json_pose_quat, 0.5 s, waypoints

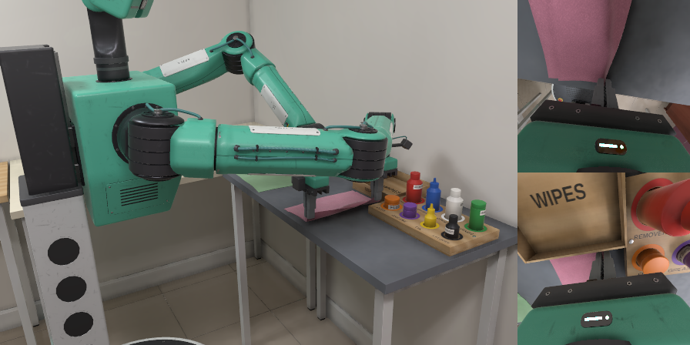R 716 -148 26, -1 -1 -100, 1 -100 1, 3. L 487 -147 26, -1 2 -100, 0 -100 -2, 2. Base. Camera -133 -1101 546, 42 84 -33, 89 -46 -5
{"right": {"position": [0.716, -0.148, 0.026], "rotation": [0.003, 1.000, 0.003, -0.003], "gripper": 0.003}, "left": {"position": [0.487, -0.147, 0.026], "rotation": [0.008, -1.000, 0.000, 0.006], "gripper": 0.002}, "base": [0.000, 0.000, 0.000]}

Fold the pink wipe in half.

{"right": {"position": [0.716, -0.155, 0.021], "gripper": 0.026}, "left": {"position": [0.487, -0.154, 0.021], "rotation": [0.007, -1.000, 0.000, 0.005], "gripper": 0.026}, "base": [0.000, 0.000, -0.001]}
